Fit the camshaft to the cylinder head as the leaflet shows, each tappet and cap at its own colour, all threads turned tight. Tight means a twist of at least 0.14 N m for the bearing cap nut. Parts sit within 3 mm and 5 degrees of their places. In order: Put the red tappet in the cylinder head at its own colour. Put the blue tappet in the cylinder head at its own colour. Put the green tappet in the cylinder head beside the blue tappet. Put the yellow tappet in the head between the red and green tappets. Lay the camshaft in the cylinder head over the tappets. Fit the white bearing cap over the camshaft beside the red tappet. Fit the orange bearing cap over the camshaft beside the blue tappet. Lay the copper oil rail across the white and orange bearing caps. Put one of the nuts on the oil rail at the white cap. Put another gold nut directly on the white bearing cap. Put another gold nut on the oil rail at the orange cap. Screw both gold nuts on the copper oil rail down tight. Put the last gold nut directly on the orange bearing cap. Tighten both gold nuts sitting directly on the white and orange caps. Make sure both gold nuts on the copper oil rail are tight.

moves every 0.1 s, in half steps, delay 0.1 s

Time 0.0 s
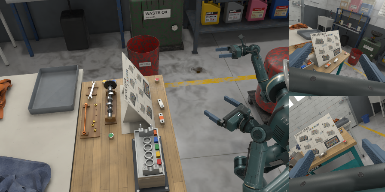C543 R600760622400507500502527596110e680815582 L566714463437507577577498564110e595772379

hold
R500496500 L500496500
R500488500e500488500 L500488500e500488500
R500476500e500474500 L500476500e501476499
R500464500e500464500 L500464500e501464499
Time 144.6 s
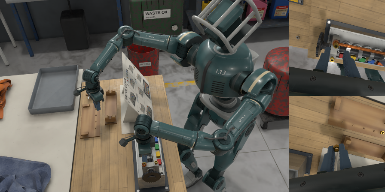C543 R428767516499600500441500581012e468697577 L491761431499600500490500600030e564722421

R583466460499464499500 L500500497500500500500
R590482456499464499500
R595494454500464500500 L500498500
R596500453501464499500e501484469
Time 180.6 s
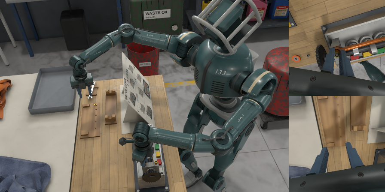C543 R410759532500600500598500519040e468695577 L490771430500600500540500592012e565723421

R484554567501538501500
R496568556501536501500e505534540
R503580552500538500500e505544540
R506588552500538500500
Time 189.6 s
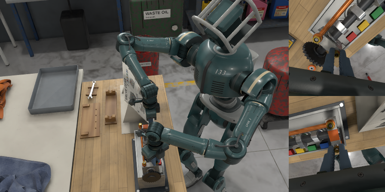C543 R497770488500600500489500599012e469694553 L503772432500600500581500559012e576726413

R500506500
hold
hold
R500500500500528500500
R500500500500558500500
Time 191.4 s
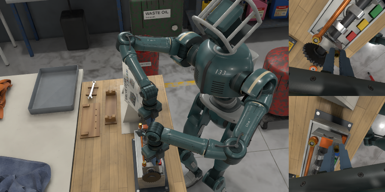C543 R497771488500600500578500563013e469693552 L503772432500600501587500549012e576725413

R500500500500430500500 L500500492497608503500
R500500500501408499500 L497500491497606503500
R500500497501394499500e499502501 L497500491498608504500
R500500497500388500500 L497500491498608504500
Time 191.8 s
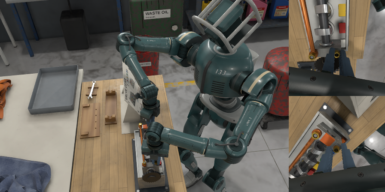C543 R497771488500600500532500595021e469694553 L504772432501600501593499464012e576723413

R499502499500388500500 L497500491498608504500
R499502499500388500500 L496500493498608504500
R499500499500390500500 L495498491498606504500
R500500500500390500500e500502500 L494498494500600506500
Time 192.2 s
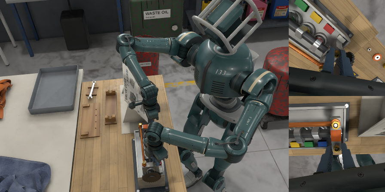C543 R497771488500600500461500592021e468696553 L504773432502600500548500412012e576722412

R500502500501390499500 L494498494500586506510
R499500499501388499500 L494498494500552506509
R499500499500388500500 L497500497500510503500
R500500500500388500500e499502501 L499500501500466500500
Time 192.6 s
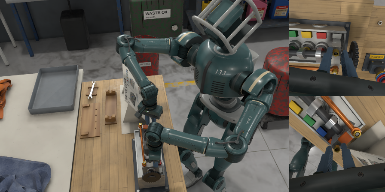C543 R497771488500600500406500534021e468697553 L504772431500600500491500400022e576721412

R501500501500388500500 L499500501500432500500
R500500500500388500500 L500500500501406499500
R500500500501390499500 L501500499501394499500
R500500500501388499500e500502500 L501500499500388497500
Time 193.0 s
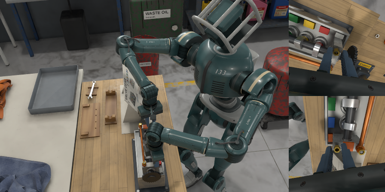C543 R497771488499600500417500445021e467699554 L503772431500600500544500410021e576721412

R500500500499388499500 L500500500500388497500
R501500499499388499500 L499500501501390499500
R500500500500388500500 L500500500501388499500
R499500499500390500500e500500497 L500500500500388497500e500514503
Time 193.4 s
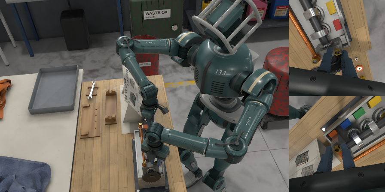C543 R497771488500600500485500401021e467700554 L503772431500600500596500471021e576723412

R500500500500388500500 L500500500500388497500
R500500500500388500500 L501502501499388499500
R500500500500390500500 L501500499499390499500
R500500500500400500500 L500500500501390499500
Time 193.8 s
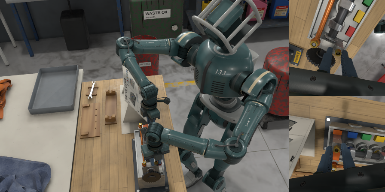C543 R497771488500600500555500416021e467700554 L503772431500600500590500543021e576725413

R500500500500414500479e500500500 L500500500501388499500
R500500500500448500500 L500502500500390497500
R500500500500484500500 L500500500499388499500
R500500500500530500500 L500500500499390499500
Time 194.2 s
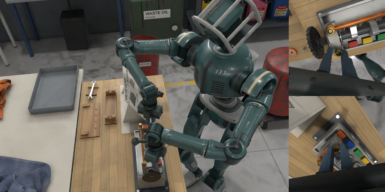C543 R497771488500600500592500462013e467701554 L503772431500600500530500595021e576727413

R500500500500568500500 L500500500501388499500e500520506
R500500500500594500500 L500500500501388499500
R500500500500606500500e501492499 L500500500500390497500
R500500500500612500500 L500500500500390497500
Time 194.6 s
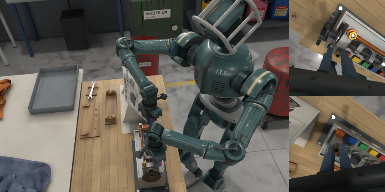C543 R497771488500600500569500427012e467701554 L503772431500600500450500586021e576730414

R500500500500612500500 L500500500499388499500e501498499
R500500500500612500500 L500500500499388499500
R500500500500612500500e501492499 L500500500501390499500
R500500500500612500500 L500502500501400499500
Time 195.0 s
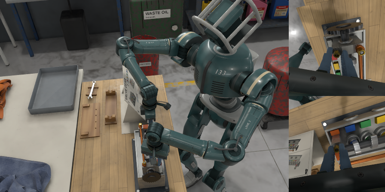C543 R497771488500600500492500400012e467700554 L503772431500600499402500521021e575731415

R500500500500612500500 L501500499499414499479e502490496
R500500500500612500500 L500500500499446499500
R500500500501612501500 L500498500500484500500
R500500500500612500500e503488497 L497498500501530501500
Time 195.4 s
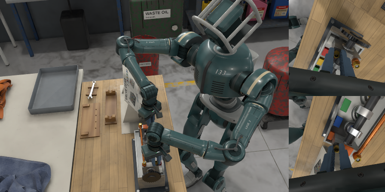C543 R497771488500600500415500447012e468699554 L504772431500600499408500461013e576731414

R500500500500612500500 L497498500501570501500
R500500500500614500500 L497498500500596503500
R500500500500612500500 L497498500500608503500
R500500500501610501500 L499498501500610503500
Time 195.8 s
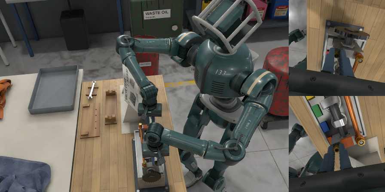C543 R497771488500600500402500518012e468697554 L504773431500600500400500504012e576729414

R500500500500614500500e503490497 L500498500500612503500
R500500500500614500500 L500498500500612503500
R500500500501612501500 L501498499500612503500
R500500500501612501500 L501498499500612503500
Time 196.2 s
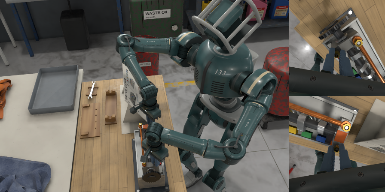C543 R497771488500600500447500585012e468696553 L503773431500600499435501576012e575727413

R500500500501612501500 L503498497500612503500
R500500500501612501500e501488499 L503498497500612503500
R500500500501610501500 L504498496499612501500
R500500500501602501500 L503498494499612501500
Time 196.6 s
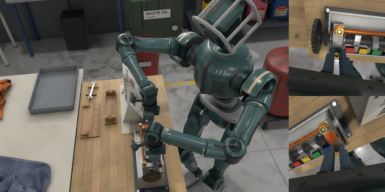C543 R497771488500600500537500593012e469694553 L503773432499600500524500597012e576724413

R500500500500586500500 L503498494499604501500
R500500500500552500500 L503498492499566501500
hold
hold
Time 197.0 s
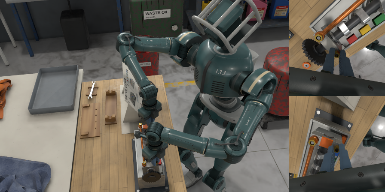C543 R497771488500600500578500563012e469694553 L503773432500600500575500566012e576723412

hold
R500500500501498501510 L502498490499544501500
R500500500501490501509 L502498490499592501500
R501500499500462500500e501496499 L502498490499610501500
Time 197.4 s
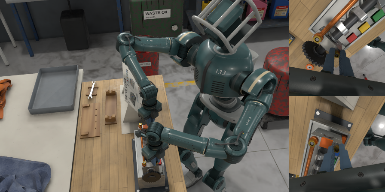C543 R497771488500600500577500564020e469693553 L503773432500600501588500547012e576722412

R501500499500430500500 L499498490497610503500
R500500500500408500500 L499498490497610503500
R500500500500394500500 L497498489498612504500
R499500499501390499500 L496498490498610504500
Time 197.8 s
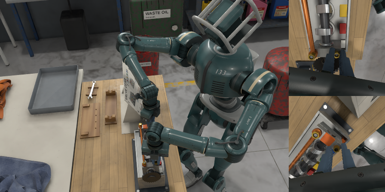C543 R497771488500600500533500595021e468695553 L504773432501600501594499467012e576721412

R500500497501388499500e499502501 L496498490497612506500
R499502499500388500500 L495498491497612506500
R499502499500388500500 L493498493498610504500
R499500499500388500500 L493498493500600506500
